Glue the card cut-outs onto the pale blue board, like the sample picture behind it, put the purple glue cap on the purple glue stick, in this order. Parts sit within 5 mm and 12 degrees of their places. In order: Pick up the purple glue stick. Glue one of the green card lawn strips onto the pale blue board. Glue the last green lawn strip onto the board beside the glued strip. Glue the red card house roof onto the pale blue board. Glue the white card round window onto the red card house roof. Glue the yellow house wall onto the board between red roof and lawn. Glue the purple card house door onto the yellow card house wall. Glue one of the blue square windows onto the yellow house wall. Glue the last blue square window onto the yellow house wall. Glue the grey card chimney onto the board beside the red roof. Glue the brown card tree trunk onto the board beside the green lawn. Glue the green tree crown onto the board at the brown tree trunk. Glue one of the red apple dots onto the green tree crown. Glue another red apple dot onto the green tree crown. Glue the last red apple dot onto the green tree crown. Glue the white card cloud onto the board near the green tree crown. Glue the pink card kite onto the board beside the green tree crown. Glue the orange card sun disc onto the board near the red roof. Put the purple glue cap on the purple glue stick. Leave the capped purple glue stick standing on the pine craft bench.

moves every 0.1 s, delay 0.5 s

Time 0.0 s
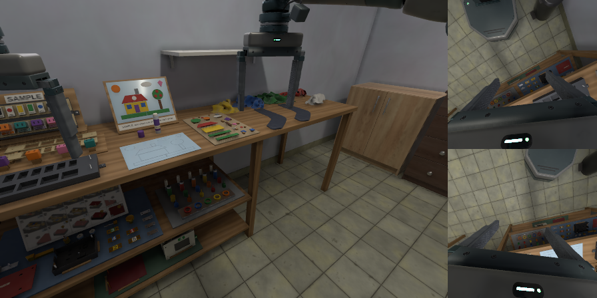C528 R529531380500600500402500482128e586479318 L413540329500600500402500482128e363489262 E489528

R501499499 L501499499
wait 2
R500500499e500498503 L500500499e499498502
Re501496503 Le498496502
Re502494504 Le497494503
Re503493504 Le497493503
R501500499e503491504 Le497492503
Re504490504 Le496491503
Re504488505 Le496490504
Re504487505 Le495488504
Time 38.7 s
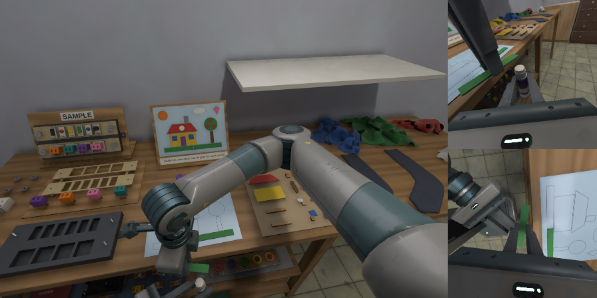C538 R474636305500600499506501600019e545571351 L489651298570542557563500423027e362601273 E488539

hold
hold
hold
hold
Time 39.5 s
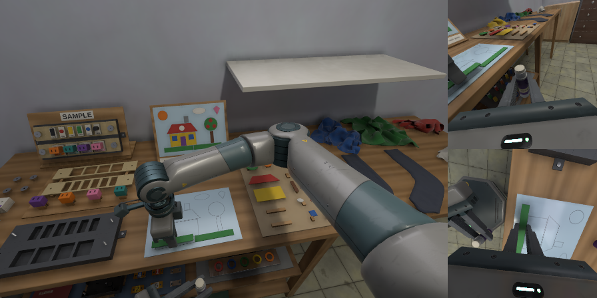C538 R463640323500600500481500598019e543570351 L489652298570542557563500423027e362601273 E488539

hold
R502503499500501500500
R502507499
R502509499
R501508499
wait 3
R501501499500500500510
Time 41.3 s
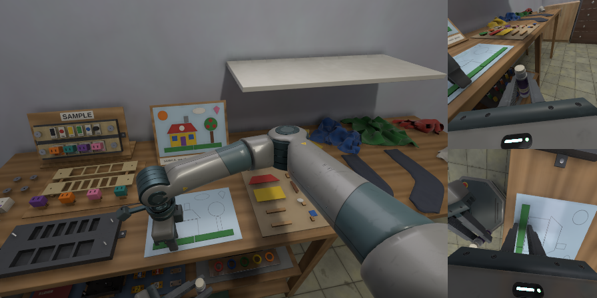C538 R463644323500600500482500598025e543572351 L489652298570542557563500423027e361601273 E488539

R552495541500501500522
R553496541
R552497541e558488498
R552497541e556489495
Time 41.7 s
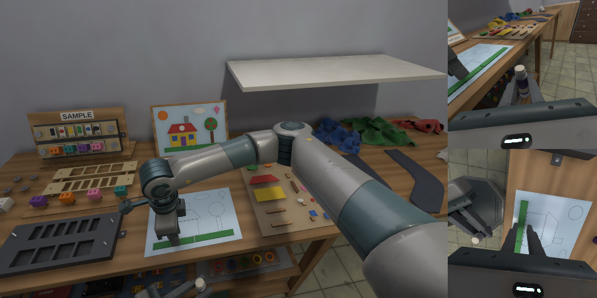C538 R467639326500600500482500598025e545569352 L489652298570542557563500423027e362601273 E488539

R553497542
R553497542
R553497542
R552497541
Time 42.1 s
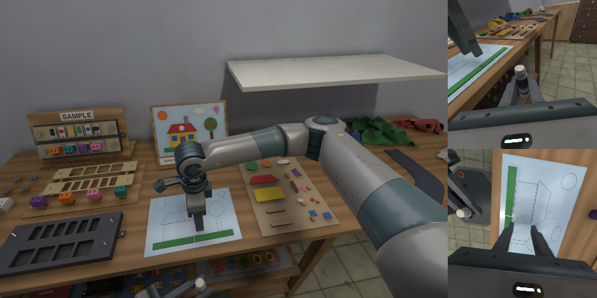C538 R483637339500600500483500599047e565566353 L489652298570542557563500423027e361601272 E488539

R552497541
R552498541
R553498541500501500500
R553499541
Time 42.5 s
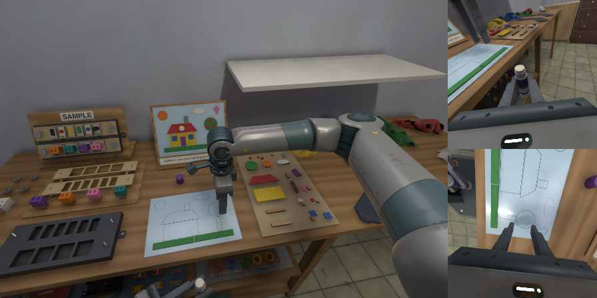C538 R501637354500600500483500599047e584563350 L489652298570542557563500423027e361601272 E488539

R552500541e526495488
R548501538e521494490
R542501534
R528500522
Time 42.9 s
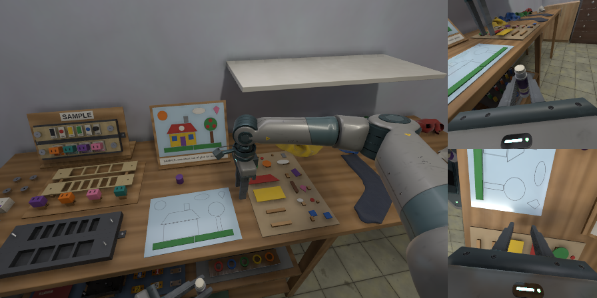C538 R519636368500600500483500599047e599561345 L489652298570542557563500423027e361601272 E488539

R514500511
hold
hold
hold
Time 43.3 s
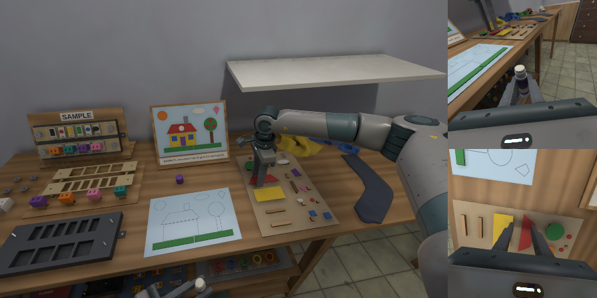C538 R536636381499600499484501599047e609559341 L489652298570542557563500423027e361601272 E488539

hold
hold
hold
R499499498
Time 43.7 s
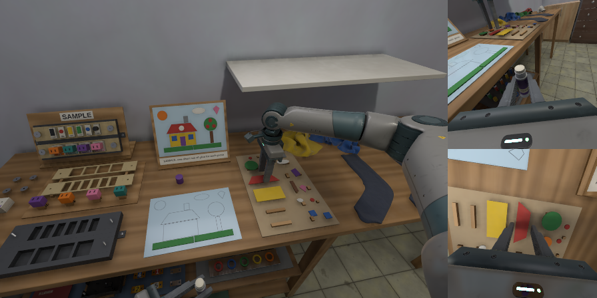C538 R541637386499600499484501599047e612558339 L489652298570542557563500423027e361601272 E488539

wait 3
R499505499
R498510498
R499512498
R499509499
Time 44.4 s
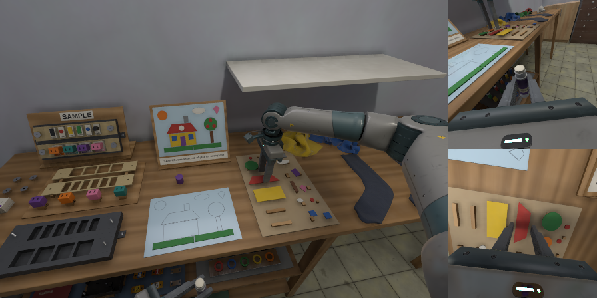C538 R541637386500600500484500599047e612558339 L489652298570542557563500423027e361601272 E488539

R500504499
hold
hold
R500499499501500500492
hold
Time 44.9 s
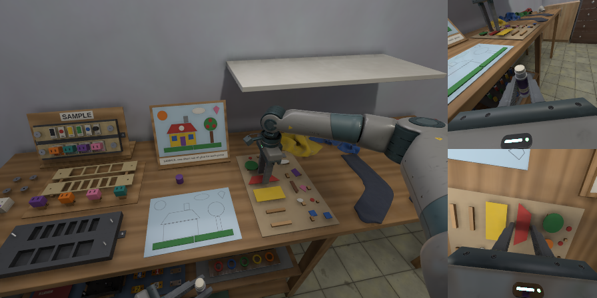C538 R541639385500600499484501599047e611560339 L489652298570542557563500423027e361601272 E488539

R500499499500500500492
hold
hold
hold
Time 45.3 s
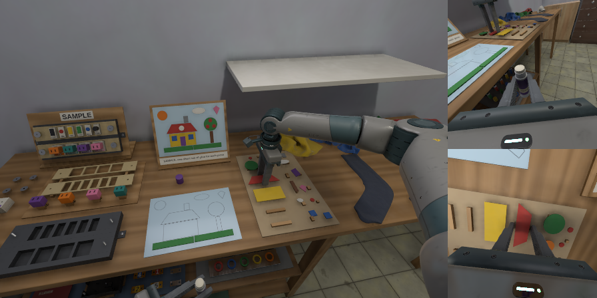C538 R540641385500600499484500599047e611560339 L489652298570542557563500423027e361601272 E488539

R500494498500500500492
R499484497
R494479487501503500500
R484482470501507500500
